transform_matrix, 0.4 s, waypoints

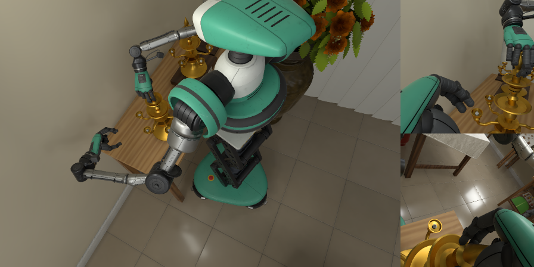R 386 164 1061, 0 0 -100, -76 65 0, 28, tips 15 24 125, 24 67 125, 7 66 125, -10 40 66, -21 39 60. L 349 423 1055, -9 -74 -67, -85 41 -34, 43, tips 15 -17 124, 24 -76 126, 7 -75 126, -10 -40 66, -21 -39 60. Base. Camera -317 461 2022, 36 -28 -89, -74 -67 -9
right matrix: -0.647 -0.762 -0.003 0.386 -0.762 0.647 0.000 0.164 0.002 0.002 -1.000 1.061; gripper: 0.028; thumb: 0.015 0.024 0.125; index: 0.024 0.067 0.125; middle: 0.007 0.066 0.125; ring: -0.010 0.040 0.066; little: -0.021 0.039 0.060
left matrix: -0.524 -0.847 -0.091 0.349 -0.536 0.411 -0.737 0.423 0.662 -0.337 -0.670 1.055; gripper: 0.043; thumb: 0.015 -0.017 0.124; index: 0.024 -0.076 0.126; middle: 0.007 -0.075 0.126; ring: -0.010 -0.040 0.066; little: -0.021 -0.039 0.060
base: 0.000 0.000 0.000

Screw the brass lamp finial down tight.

right matrix: -0.663 -0.748 -0.003 0.385 -0.748 0.663 0.000 0.164 0.002 0.003 -1.000 1.061; gripper: 0.011; thumb: 0.017 0.040 0.120; index: 0.023 0.065 0.123; middle: 0.006 0.064 0.122; ring: -0.010 0.040 0.063; little: -0.020 0.039 0.057
